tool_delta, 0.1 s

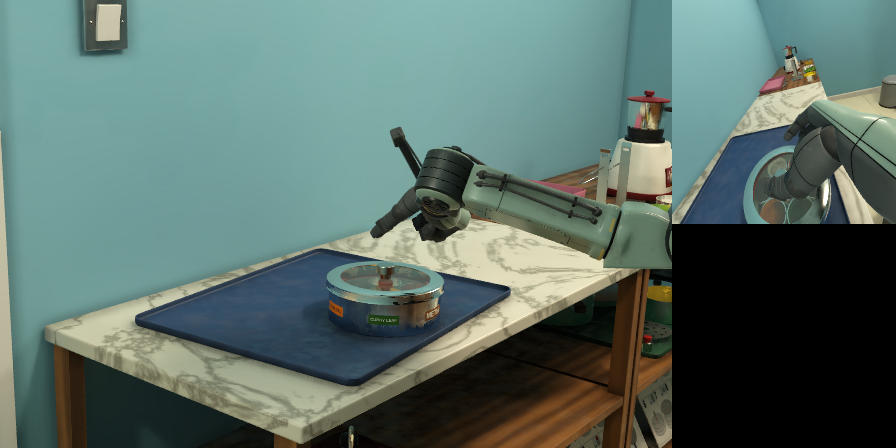R 117 395 1571, -53 60 59, 74 0 67, 49, tips 19 9 149, 20 103 150, 8 52 90, -13 48 80. Base. Camera 566, 1 24 97, 100 -3 0

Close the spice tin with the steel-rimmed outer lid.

done
